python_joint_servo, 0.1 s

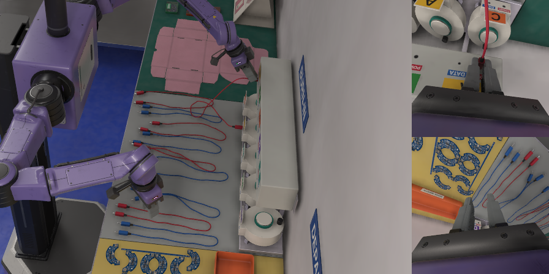R joints 96 101 89 123 -53 -103 14, 390 -415 1034, 13 11 -98, -64 76 0, 27. L joints 108 46 61 91 -91 -58 70, 667 254 1013, 57 0 -82, -1 100 0, 11. Torso joints 799. Base. Camera 501 -1441 2329, 1 72 -70, 99 7 9
right.servo_j([1.668, 1.770, 1.558, 2.150, -0.925, -1.793, 0.241])
right.gripper.move(0.027)
left.servo_j([1.891, 0.810, 1.057, 1.594, -1.582, -1.020, 1.220])
left.gripper.move(0.011)
torso.move(0.799)
base.move(0.000, 0.000, 0.000)

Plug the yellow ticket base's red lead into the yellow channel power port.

right.servo_j([1.668, 1.769, 1.559, 2.151, -0.925, -1.793, 0.242])
left.servo_j([1.888, 0.805, 1.058, 1.584, -1.579, -1.015, 1.214])
left.gripper.move(0.026)
